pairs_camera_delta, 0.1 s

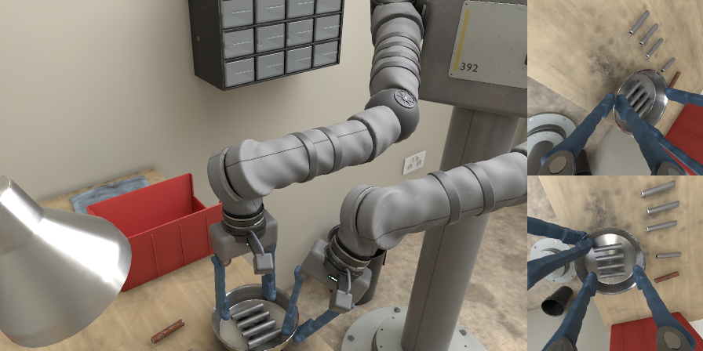R -30 210 765, 1 86 51, -88 25 -41, 70. L 52 256 747, -43 79 43, -85 -52 12, 4. Camera 641, -1 -86 -51

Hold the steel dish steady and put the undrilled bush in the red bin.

R: position x=+10 y=+20 z=+8 rotation rx=+0.0 ry=+0.7 rz=+0.5 | L: position x=+0 y=-1 z=+0 rotation rx=+0.1 ry=-0.2 rz=+0.1 grip=-4
